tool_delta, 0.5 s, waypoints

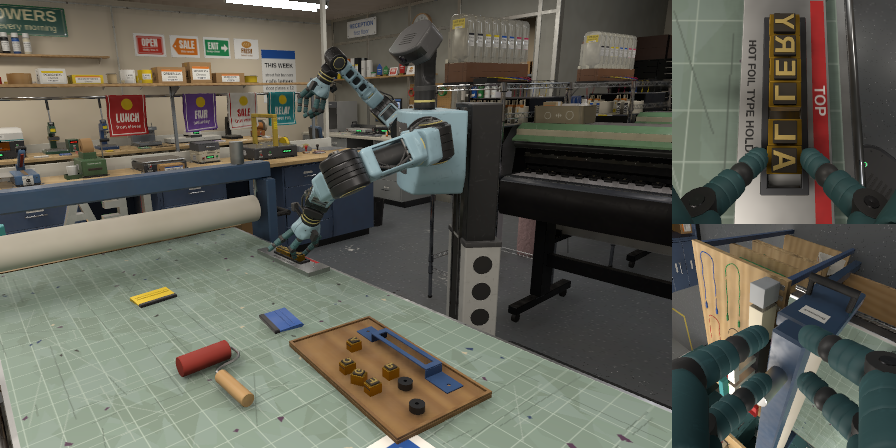R -113 59 1843, -52 82 24, 63 56 -54, 18, tips 19 -17 131, 19 17 131, -19 17 131, -19 -17 131. L -133 462 1427, -36 82 45, 79 0 62, 112, tips 19 92 115, 19 -92 115, -19 -18 132, -19 19 132. Base. Camera 514, -1 26 97, 100 3 0

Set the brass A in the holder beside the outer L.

R500500500500500500499t500500499i500500501m500500501r500501499 L507500507t500500500i500500499m500511496r500488496 B500500500
